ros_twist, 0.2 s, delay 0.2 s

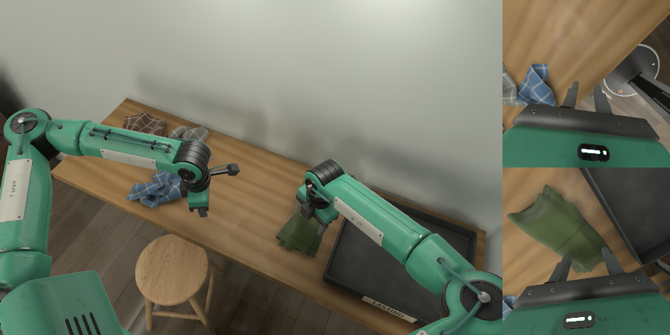R 610 -145 75, 0 -1 -100, -45 -89 0, 62. L 500 134 109, 1 -1 -100, -86 -50 0, 30. Base. Camera 133 -191 927, 53 26 -80, 44 -90 0

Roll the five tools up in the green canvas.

right_twist: {linear: {x: -0.067, y: -0.026, z: 0.006}, angular: {x: 0.00, y: 0.00, z: -0.65}}
right_gripper: {position: 0.053}
left_twist: {linear: {x: 0.000, y: 0.000, z: 0.000}, angular: {x: 0.00, y: 0.00, z: 0.00}}
left_gripper: {position: 0.030}
cmd_vel: {linear: {x: 0.000, y: 0.000}, angular: {z: 0.00}}
